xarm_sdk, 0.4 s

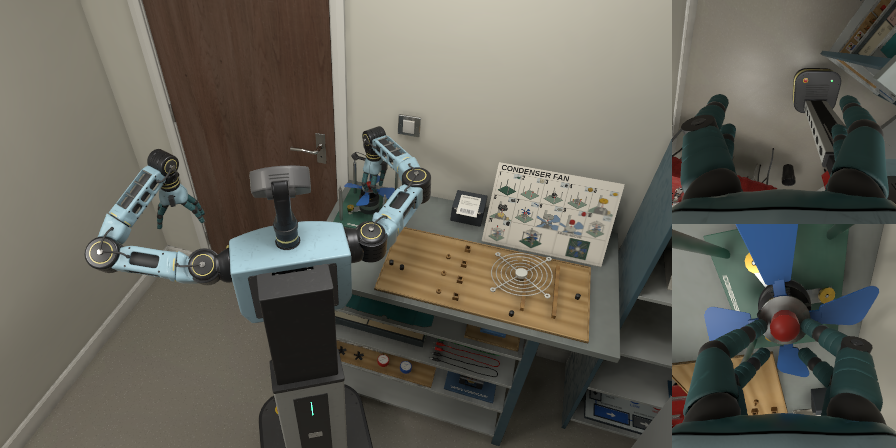R 564 -363 147, 0 0 -100, 79 -61 0, 34, tips 18 -25 131, 19 26 131, -19 25 131, -19 -24 131. L 339 322 314, 0 0 -100, 0 -100 0, 112, tips 19 66 131, 19 -66 131, -19 -66 131, -19 66 131. Base. Camera -994 19 1457, 72 -11 -69, -18 -98 -4
right.set_servo_cartesian([564.4, -363.2, 146.6, -180.0, 0.1, 52.1])
right.set_gripper_position(259)
right.move_thumb(18.3, -24.7, 130.8)
right.move_index(18.6, 25.5, 131.1)
right.move_middle(-18.6, 24.7, 130.8)
right.move_ring(-18.6, -24.5, 131.2)
left.set_servo_cartesian([339.1, 321.8, 313.6, -180.0, 0.1, 0.0])
left.set_gripper_position(850)
left.move_thumb(18.6, 66.1, 131.1)
left.move_index(18.6, -66.1, 131.0)
left.move_middle(-18.6, -66.1, 131.0)
left.move_ring(-18.6, 66.1, 131.0)
base.move(0.0, 0.0, 0.0)

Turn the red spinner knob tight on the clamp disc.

right.set_servo_cartesian([574.4, -367.2, 146.7, -179.9, 0.1, 84.3])
right.set_gripper_position(69)
right.move_thumb(18.3, -15.8, 130.3)
right.move_index(18.6, 14.7, 130.1)
right.move_middle(-18.6, 14.7, 129.8)
right.move_ring(-18.6, -14.2, 130.2)
left.set_servo_cartesian([339.1, 322.1, 313.4, -180.0, 0.1, 0.0])
base.move(0.0, 0.1, 0.0)
